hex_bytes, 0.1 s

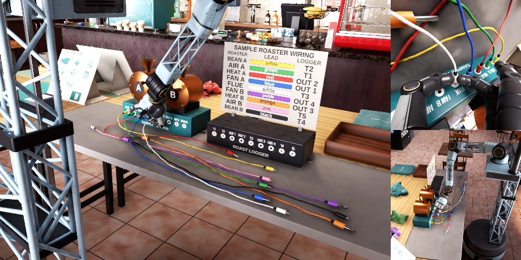R -192 534 1495, -21 75 62, -72 -55 42, 4, tips 0 -16 159, 30 95 176, 0 12 160, -30 95 176. Base. Camera 586, 1 36 93, 100 -3 0

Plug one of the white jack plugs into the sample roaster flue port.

7ED7FD807800800800FFF800800800800800800800800800800800800800800800
